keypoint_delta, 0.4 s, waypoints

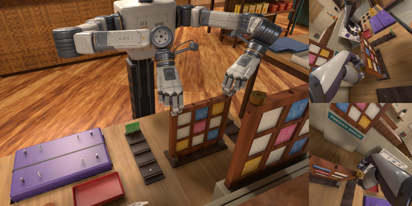R 52 445 566, -1 100 1, 20 1 -98, 30, tips 15 24 124, 24 69 125, 6 69 125, -10 40 63, -21 40 56. L 269 444 652, -1 100 -1, 79 1 61, 11, tips 13 -34 123, 25 -64 125, 7 -57 124, -10 -43 56, -22 -42 51. Base. Camera 719, -2 60 80, 100 3 0

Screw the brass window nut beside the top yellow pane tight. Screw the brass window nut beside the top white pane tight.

R498498504472500471531500524t500501501i499500501m501499500r500500503l501500501 L495499503493500496510501509t516473488i496520493m499510495r500500500l501501500 B500500500
